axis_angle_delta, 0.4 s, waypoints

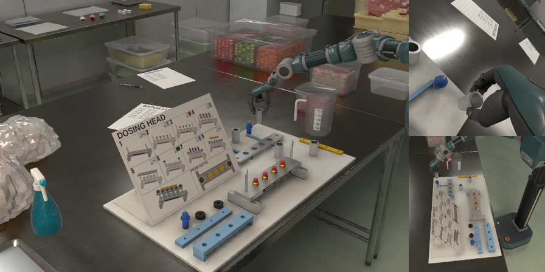R 691 -406 92, -2 0 -100, 100 0 -2, 24, tips 15 25 124, 24 65 126, 6 64 125, -10 41 58, -21 40 52. Base. Camera 63 1232 861, 43 -78 -45, -88 -47 -1

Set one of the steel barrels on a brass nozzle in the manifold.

position: -3.4 8.4 3.0; rotation: -0.01 -0.78 0.62 0.4; gripper: 0.8; thumb: 0.3 2.2 -0.7; index: -0.2 -1.4 -0.4; middle: -0.1 -0.9 -0.3; ring: 0.0 0.0 -0.1; little: 0.0 0.0 0.0
base: 0.0 -0.1 0.0
